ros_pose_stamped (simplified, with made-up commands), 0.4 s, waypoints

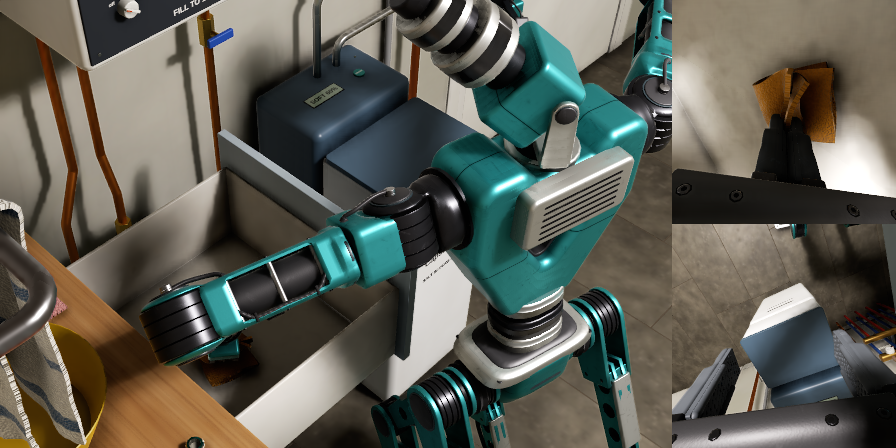R 380 -195 1018, 0 0 -100, 0 100 0, 94. L 321 380 694, 41 -13 -90, -82 37 -43, 5. Camera -669 788 2041, 59 -38 -71, -54 -84 0
right_pose: {position: {x: 0.3799, y: -0.1949, z: 1.0182}, orientation: {x: 0.000, y: 1.000, z: 0.000, w: 0.000}}
right_gripper: {position: 0.0940}
left_pose: {position: {x: 0.3214, y: 0.3797, z: 0.6938}, orientation: {x: -0.534, y: 0.816, z: -0.172, w: 0.140}}
left_gripper: {position: 0.0055}

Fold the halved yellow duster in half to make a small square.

right_pose: {position: {x: 0.3801, y: -0.1948, z: 1.0181}, orientation: {x: 0.000, y: 1.000, z: 0.000, w: 0.000}}
left_pose: {position: {x: 0.3193, y: 0.3795, z: 0.6886}, orientation: {x: -0.534, y: 0.814, z: -0.177, w: 0.147}}
left_gripper: {position: 0.0061}
